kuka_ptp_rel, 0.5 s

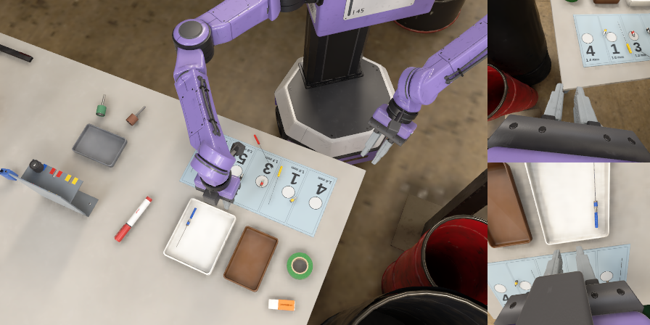R joints 102 69 84 73 -54 -113 75, 546 -527 54, 7 -5 -100, -57 -82 0, 28. L joints 122 7 62 94 93 39 22, 518 -137 60, 35 -48 -80, -81 -59 0, 22. Torso joints 585. Camera 914 -465 1152, -38 1 -92, 21 98 -7

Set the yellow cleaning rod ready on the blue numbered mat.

R: PTP_REL {A1 3.05, A2 0.56, A3 -3.26, A4 19.06, A5 5.59, A6 -1.40, A7 17.56}
